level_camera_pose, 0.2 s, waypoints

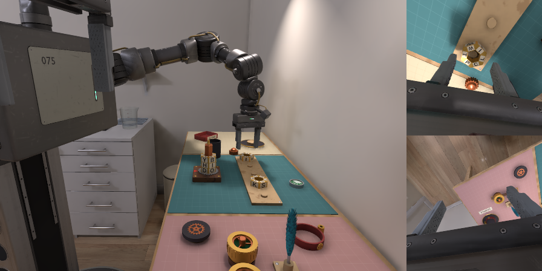R -135 14 229, 0 100 0, 25 0 97, 110. L 168 271 835, 0 100 0, -96 0 -27, 62. Base. Camera 1138, 0 27 96, 100 -1 0
R466503307500600500525500597110 L542568459500600500404500473062 B500500500

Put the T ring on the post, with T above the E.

L542571459
